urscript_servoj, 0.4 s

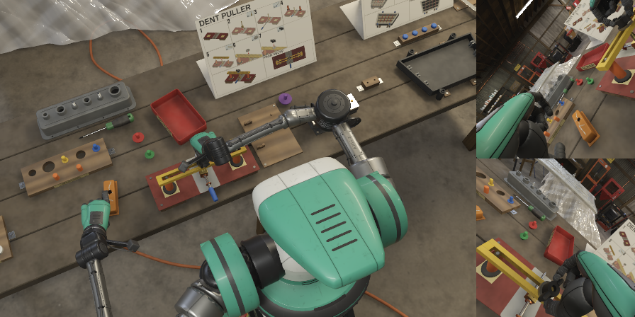R joints 101 9 -94 100 60 -84 89, 445 117 150, -2 1 -100, 100 9 -2, 18, tips 15 24 124, 15 70 125, 7 43 74, -9 40 66, -21 39 59. L joints 84 122 -88 126 110 -24 -37, 392 447 160, 40 5 -92, -85 39 -35, 30, tips 16 -16 107, 16 -78 108, 6 -44 74, -10 -41 66, -21 -39 60. Torso joints 292. Base. Camera -242 297 1519, 42 -18 -89, -41 -91 0
servoj([1.7714, 0.1533, -1.6394, 1.7524, 1.0539, -1.4662, 1.5601]) # right
rq_move(207) # right
set_thumb([0.015, 0.024, 0.124]) # right
set_index([0.015, 0.070, 0.125]) # right
set_middle([0.007, 0.043, 0.074]) # right
set_ring([-0.009, 0.040, 0.066]) # right
set_little([-0.021, 0.039, 0.059]) # right
servoj([1.4591, 2.1288, -1.5388, 2.1962, 1.9255, -0.4137, -0.6448]) # left
rq_move(174) # left
set_thumb([0.016, -0.016, 0.107]) # left
set_index([0.016, -0.078, 0.108]) # left
set_middle([0.006, -0.044, 0.074]) # left
set_ring([-0.010, -0.041, 0.066]) # left
set_little([-0.021, -0.039, 0.060]) # left
set_torso([0.292])
set_base([0.000, 0.000, 0.0000])

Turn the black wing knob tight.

servoj([1.7530, -0.0650, -1.6249, 1.5283, 1.1494, -1.8805, 2.1278]) # right
rq_move(206) # right
set_thumb([0.015, 0.023, 0.124]) # right
set_index([0.015, 0.071, 0.126]) # right
set_middle([0.006, 0.043, 0.075]) # right
set_ring([-0.010, 0.040, 0.067]) # right
set_little([-0.021, 0.039, 0.060]) # right
servoj([1.4540, 2.1288, -1.5364, 2.2005, 1.9183, -0.4097, -0.6370]) # left
set_thumb([0.015, -0.015, 0.107]) # left
set_base([0.000, 0.000, -0.0001])
